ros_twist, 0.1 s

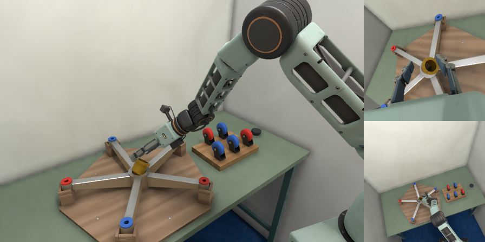R 574 387 153, 41 61 -68, 68 -70 -21, 71. Base. Camera -143 488 647, 84 -29 -46, -32 -95 1

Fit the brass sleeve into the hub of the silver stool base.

twist: {linear: {x: 0.028, y: -0.044, z: -0.010}, angular: {x: 0.52, y: 0.43, z: -0.17}}
gripper: {position: 0.071}
cmd_vel: {linear: {x: 0.000, y: 0.000}, angular: {z: 0.00}}
